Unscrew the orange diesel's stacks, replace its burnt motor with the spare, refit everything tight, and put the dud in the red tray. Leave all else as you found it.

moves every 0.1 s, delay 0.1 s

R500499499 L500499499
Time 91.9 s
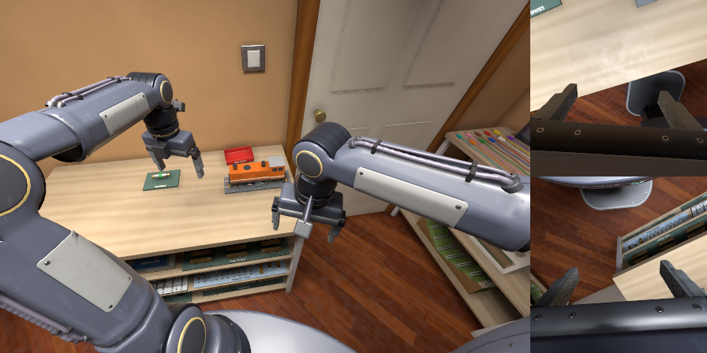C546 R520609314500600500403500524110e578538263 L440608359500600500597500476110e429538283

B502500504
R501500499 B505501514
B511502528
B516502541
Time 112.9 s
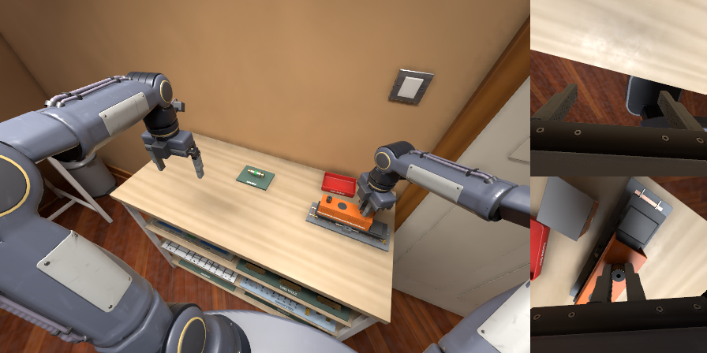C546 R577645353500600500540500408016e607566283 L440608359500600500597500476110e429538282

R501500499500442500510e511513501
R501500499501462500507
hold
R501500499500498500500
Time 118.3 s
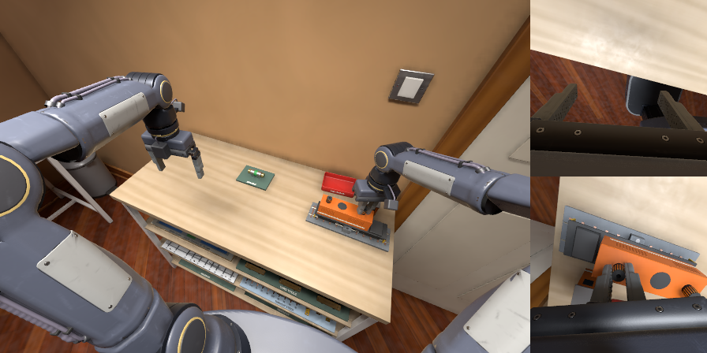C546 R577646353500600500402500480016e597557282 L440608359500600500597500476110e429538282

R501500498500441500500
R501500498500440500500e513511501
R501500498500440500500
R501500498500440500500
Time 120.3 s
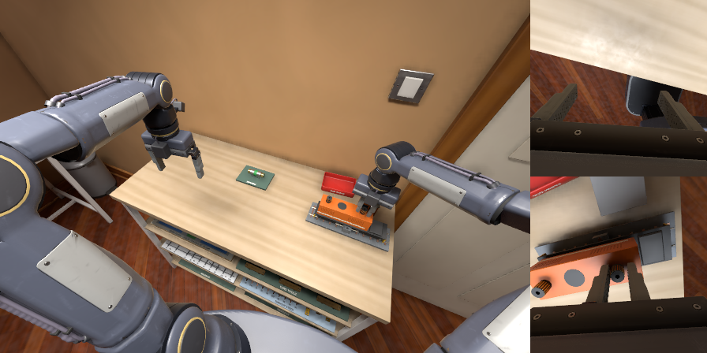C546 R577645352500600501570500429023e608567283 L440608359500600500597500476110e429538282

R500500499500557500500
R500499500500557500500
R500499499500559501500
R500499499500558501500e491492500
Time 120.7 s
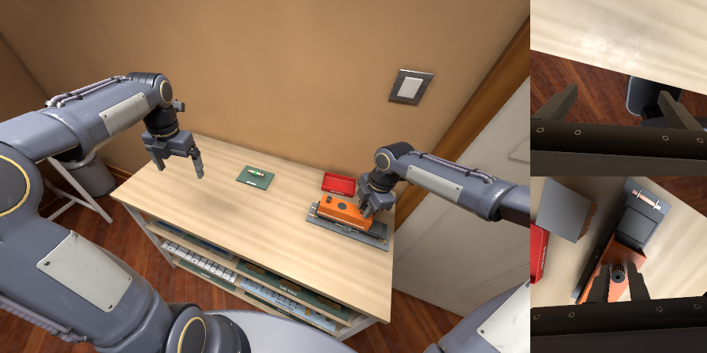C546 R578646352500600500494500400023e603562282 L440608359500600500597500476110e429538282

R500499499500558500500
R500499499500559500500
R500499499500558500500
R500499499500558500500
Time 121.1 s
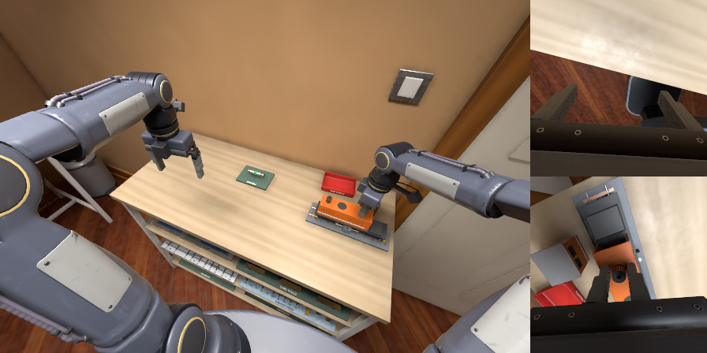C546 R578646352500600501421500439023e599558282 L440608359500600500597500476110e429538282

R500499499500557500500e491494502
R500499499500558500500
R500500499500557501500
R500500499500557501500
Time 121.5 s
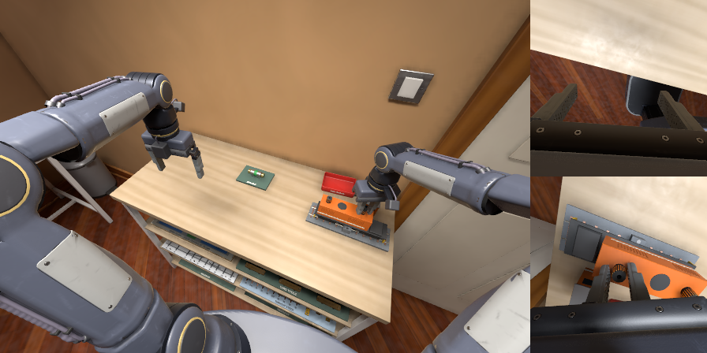C546 R578646352500600500402500519023e594555283 L440608359500600500597500476110e429538282

R500499499500558500500
R500499499500558500500
R500499499500558500500
R500499499500557500500e491496502
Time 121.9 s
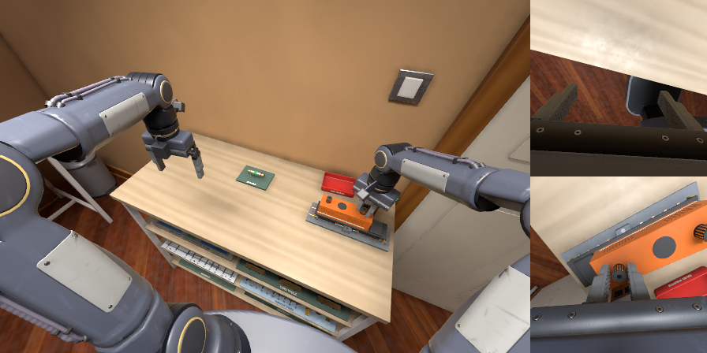C546 R578646352500600500449500586023e588552283 L440608359500600500597500476110e429538282

R500499499500557500500
R500500499500558500500
R500499499500558500500
R500499499500559500500
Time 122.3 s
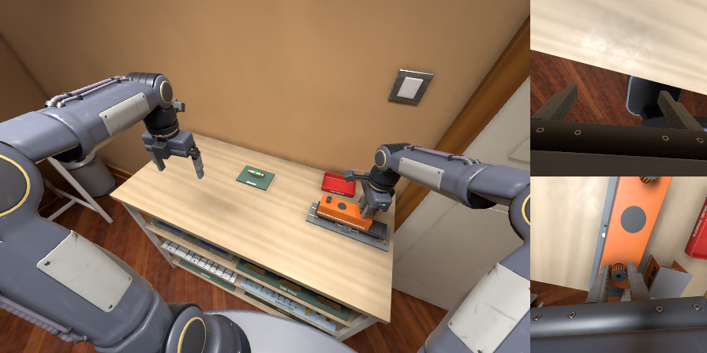C546 R577646352500600500529500596023e583550284 L440608359500600500597500476110e429538282

R500499499500559500500
R500500499500553500486
R500500499500535500500
R500499499501513500500
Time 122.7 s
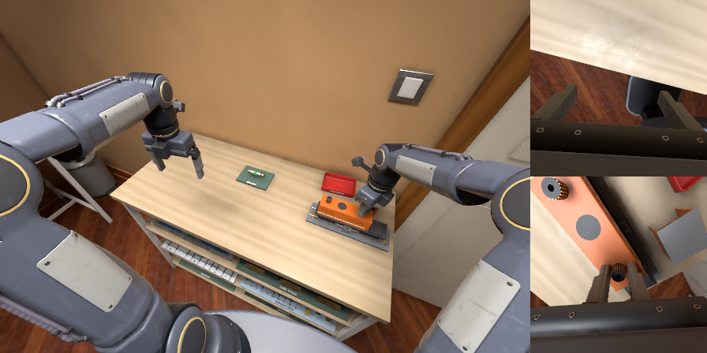C546 R578646352500600500589500546023e578548284 L440608359500600500597500476110e429538282

hold
R500499499500500500500
hold
hold
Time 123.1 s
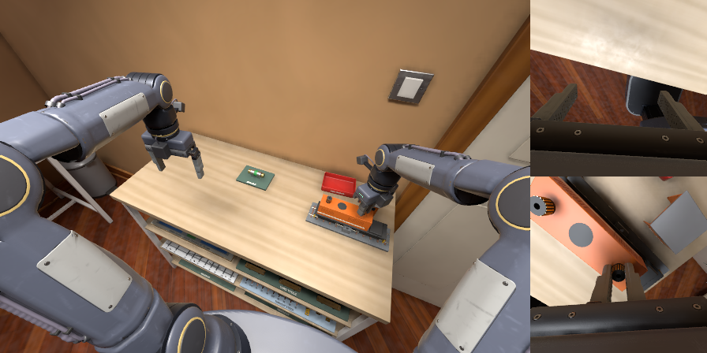C546 R577646352500600500591500541016e578548284 L440608359500600500597500476110e429538282

hold
R500500499500475500500e510504500
R500500499500450500500
R500500499500439500500
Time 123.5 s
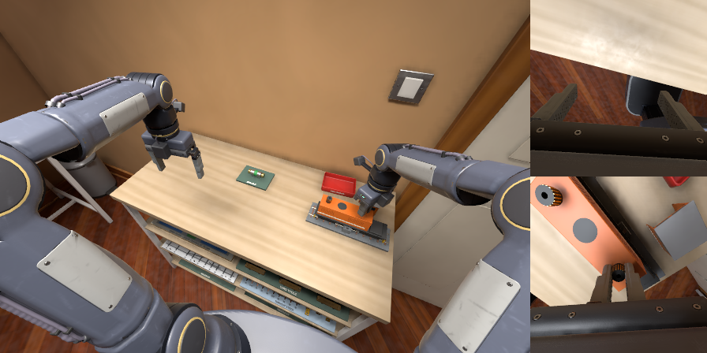C546 R577646352500600500572500569016e581549284 L440608359500600500597500476110e429538282

R500500499500438500500
R500500499500440500500
R500500499500440500500
R500500499500439500500e516508499
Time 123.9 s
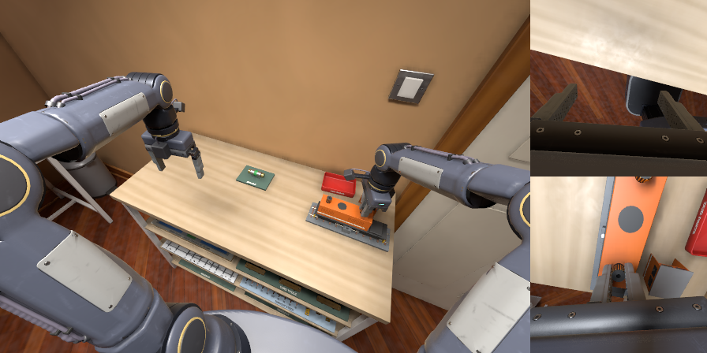C546 R578646353500600500490500600016e586551283 L440608359500600500597500476110e429538282

R500500499500439500500
R500500499500439500500
R500500498500438500500
R500500498500439500500
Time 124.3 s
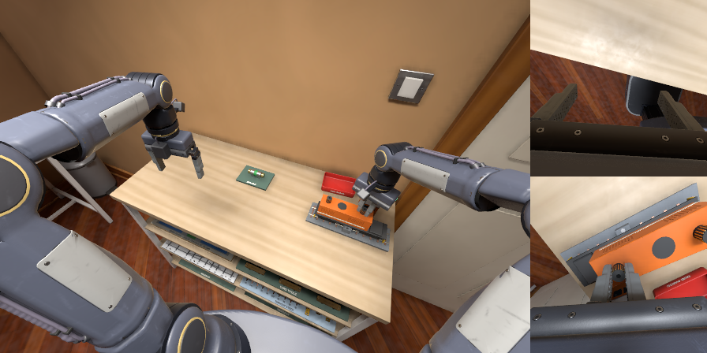C546 R577646353500600500417500555016e592554283 L440608359500600500597500476110e429538282

R500500498500439500500
R500500498500439500500e515510500
R500500498500439500500
R501500498500438500500
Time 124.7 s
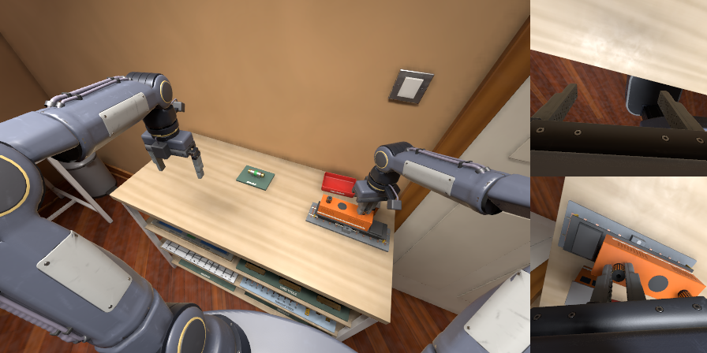C546 R577646353500600500404500470016e598557283 L440608359500600500597500476110e429538282

R501500498500438500500
R501500498500439500500
R501500498500440500500e513512500
R501500498500438500500
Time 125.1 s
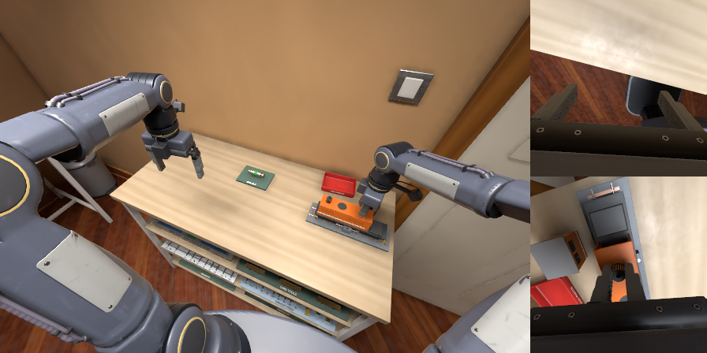C546 R577646352500600500464500407016e603561283 L440608359500600500597500476110e429538282

R501500499500439500500
R501500499500438500500
R501500499500442500500e512514501
R501499499500464500500
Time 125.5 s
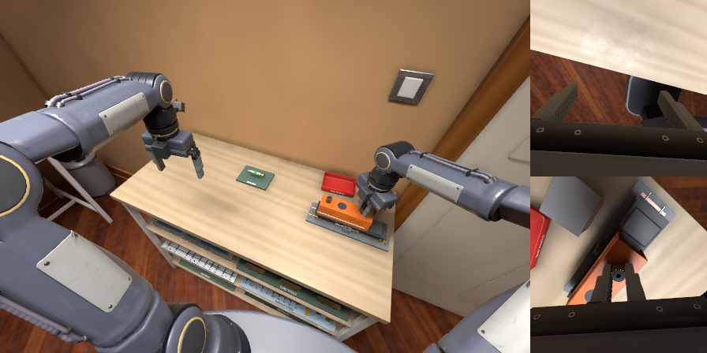C546 R577645352500600500548500413016e607566283 L440608359500600500597500476110e429538282

R501497499501487500500
hold
R501498499500500500500
hold
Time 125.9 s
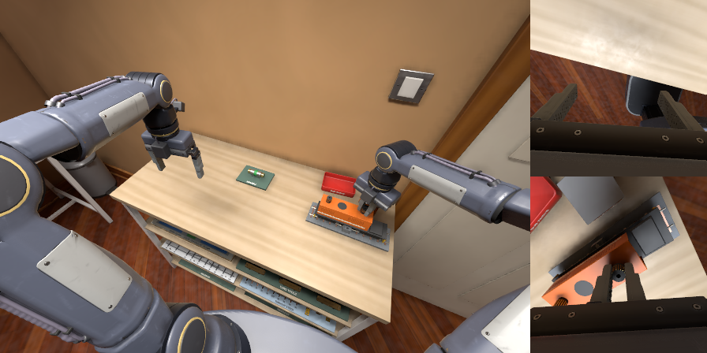C546 R577645352499600500559501419016e608567282 L440608359500600500597500476110e429538282

hold
R500489499500502499500
R500479501500505499500
R498478510500517500500
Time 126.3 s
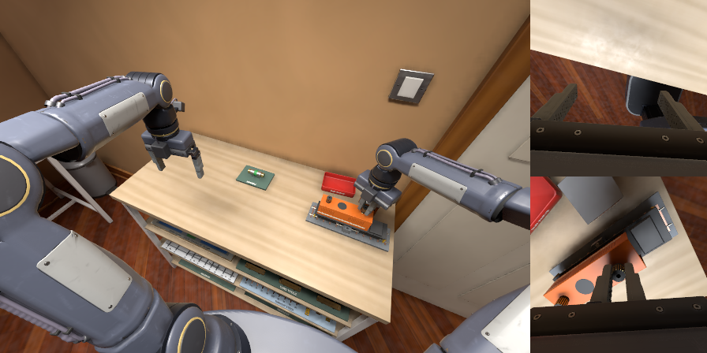C546 R577641353500600500556500417016e607565282 L440608359500600500597500476110e429538282

R496485519500531500500
R494496526500542500500
R494505530501550500500
R494512528500552500500e485511526
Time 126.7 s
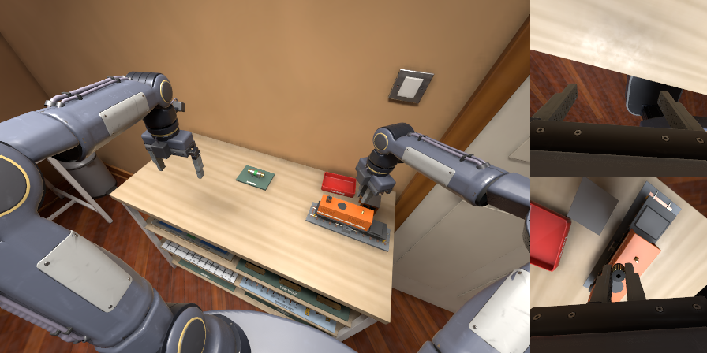C546 R575638363500600500503500400016e600566290 L440608359500600500597500476110e429538282

R495515524500552500500e487512524
R496518521501552500500e487511521
R496520519501554500500
R497522516500553500500
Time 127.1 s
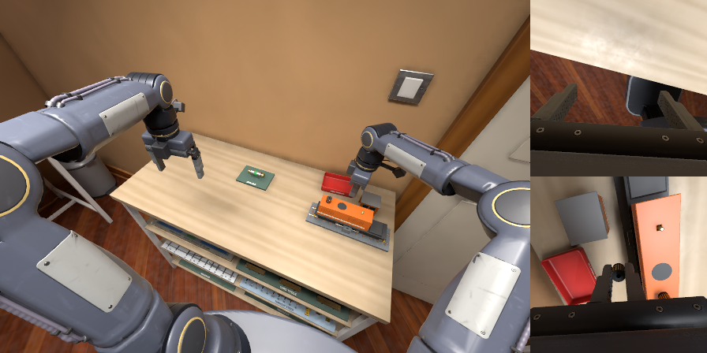C546 R573646373500600500432500426016e594570299 L440608359500600500597500476110e429538282

R498524514500553500500
R498528512500553500500
R498529510500552500500
R498530507500548500500e491513513
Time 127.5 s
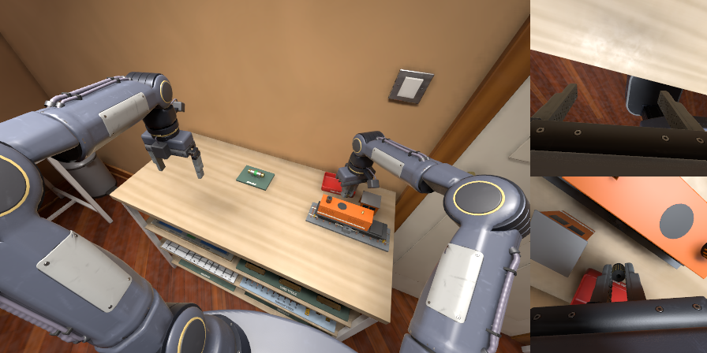C546 R573658378500600500400500493016e589575306 L440608359500600500597500476110e429538282

R499530504501544500500e495513511
R500525501501531500500
R500519500500519500500
R499511499500509500500
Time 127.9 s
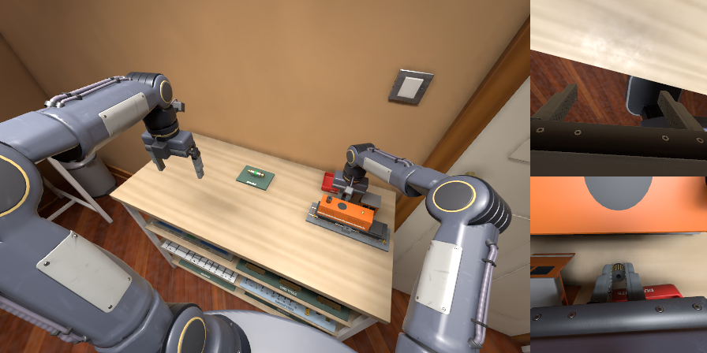C546 R572669380500600500408500540016e587579309 L440608359500600500597500476110e429538282

R500504499500502500513
hold
hold
hold
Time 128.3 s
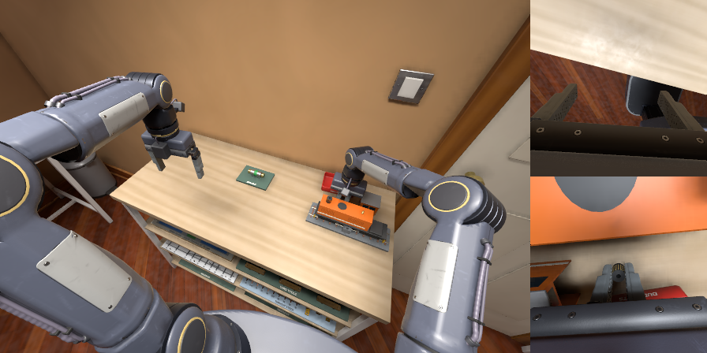C546 R572670380500600500409500542023e587580309 L440608359500600500597500476110e429538282

hold
hold
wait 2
R500488499
R500476499500504500500
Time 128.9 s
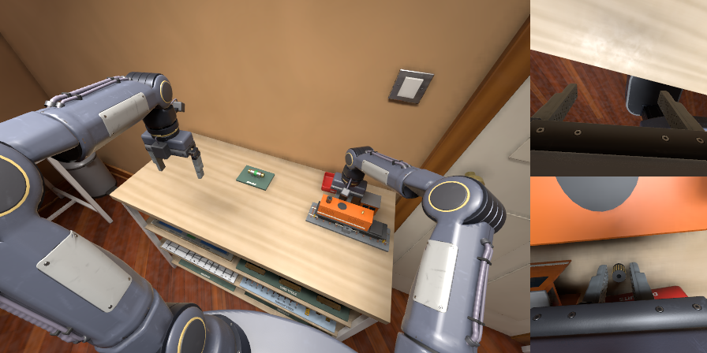C546 R572669380500600500409500542029e587579309 L440608359500600500597500476110e429538282

R497464497501521500500
R494460494500540500500
R490461492500550500500
R488468490500551500500e488478489
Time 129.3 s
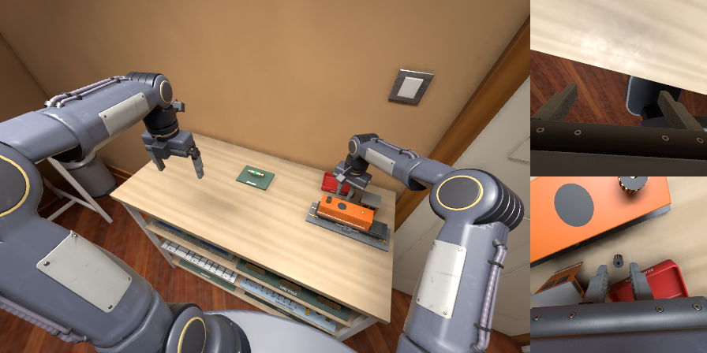C546 R570654378500600500439500579029e583569305 L440608359500600500597500476110e429538282

R485472487500553500500
R484475485500553500500
R482478484500552500500
R480479483500553500500
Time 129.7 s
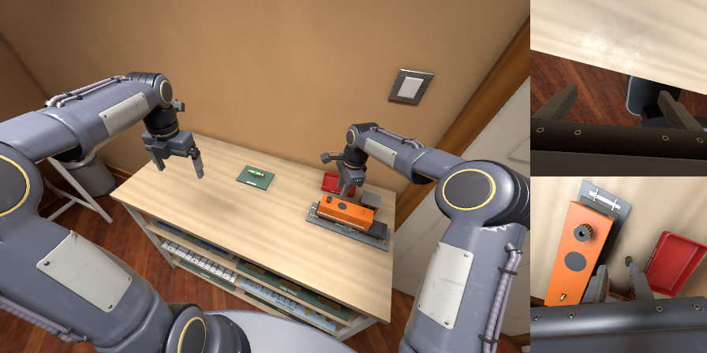C546 R563643372500600500510500599029e576559299 L440608359500600500597500476110e429538282

R478483481500549501500
R477487481500543501500
R481495484500533500500
R487501489500522500500e494495496
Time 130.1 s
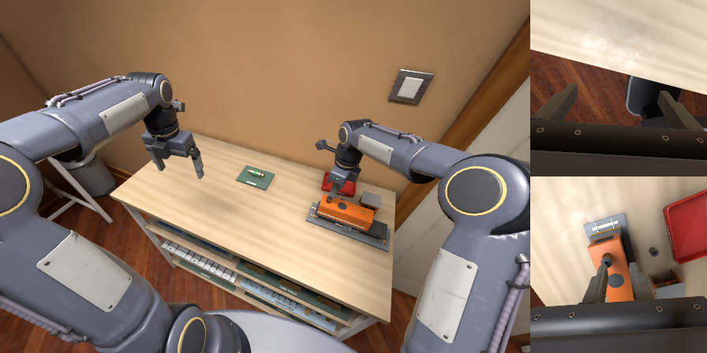C546 R554638365500600501566500575029e569551293 L440608359500600500597500476110e429538282

R494502494500511500500
hold
hold
hold
R500508499
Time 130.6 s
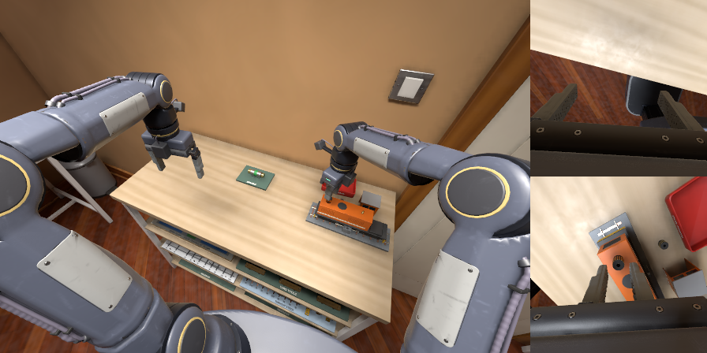C546 R552638364500600501573500568029e569551292 L440608359500600500597500476110e429538282

R500516499
R500517499499500500500
R500513499
R500508499
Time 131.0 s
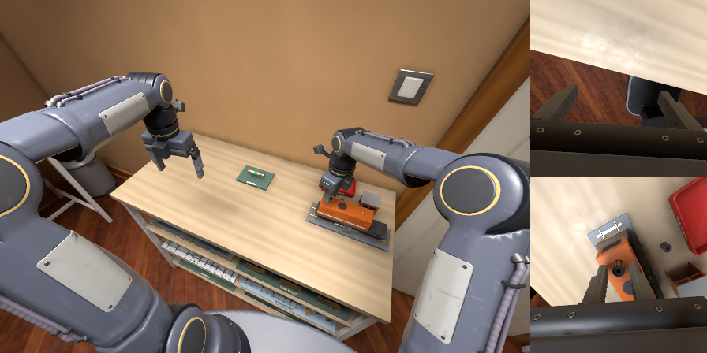C546 R552644364500600500573500568029e569553295 L440608359500600500597500476110e429538282

hold
hold
R501499499500500500471
hold
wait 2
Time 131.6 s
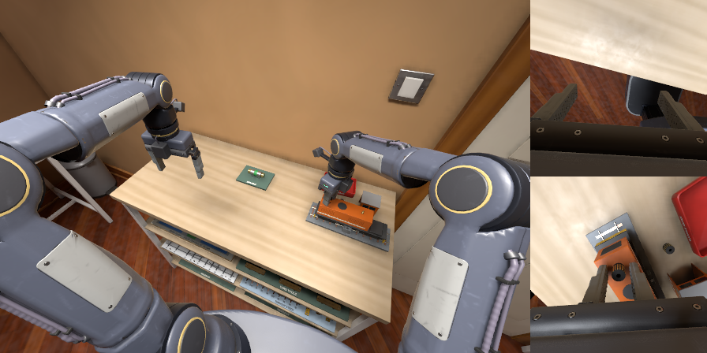C546 R552646364500600499573500568029e569553295 L440608359500600500597500476110e429538282

hold
hold
hold
hold
R500500499501475500500
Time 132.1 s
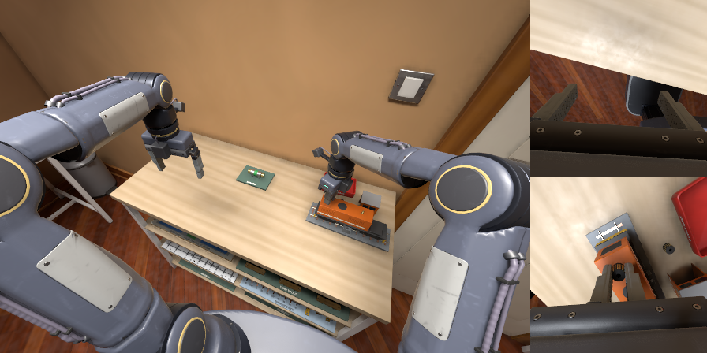C546 R552646364500600499573500568016e569553295 L440608359500600500597500476110e429538282

R500500499501450501500
R500500499500438501500
R500500499500438500500e518508503
R500500499500439500500
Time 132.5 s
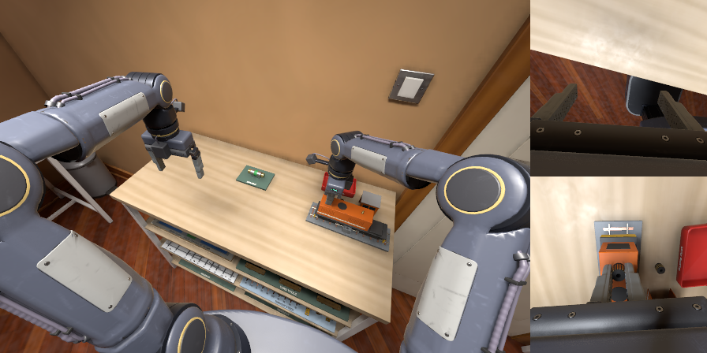C546 R552646364500600500514500599016e575555296 L440608359500600500597500476110e429538282

R500500498500438501500
R500500498500439501500
R500500498500438500500
R500500498500438500500e515511503
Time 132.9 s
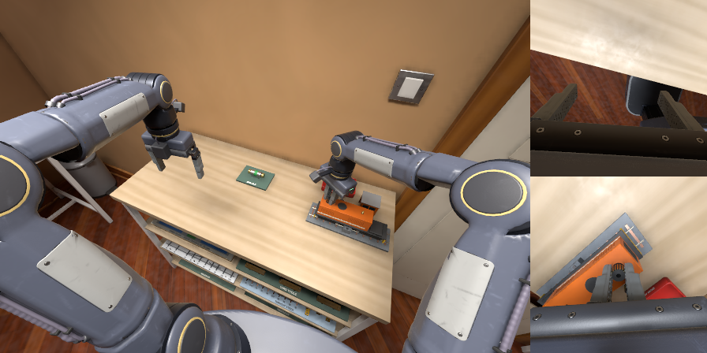C546 R552646364500600500432500573016e580558296 L440608359500600500597500476110e429538282

R500500498500438500500
R500500498500438500500
R500500498500439500500
R500500498500438500500
